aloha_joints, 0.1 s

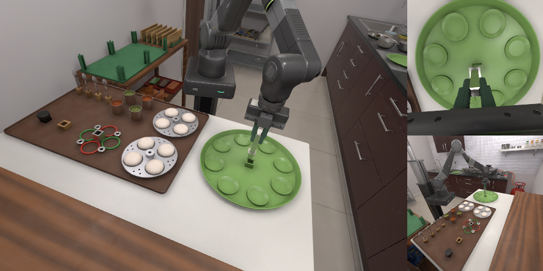R joints -22 47 74 0 59 39, 608 147 122, 0 0 -100, 30 95 0, 15. Torso joints 423. Base. Camera 1092 -43 552, -74 4 -67, -4 99 10
[-0.378, 0.816, 1.296, -0.004, 1.029, 0.682, 0.14, 0.423, 0.000, 0.000, 0.000]

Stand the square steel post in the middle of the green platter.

[-0.387, 0.821, 1.286, -0.005, 1.035, 0.684, 0.09, 0.423, 0.000, 0.000, 0.000]
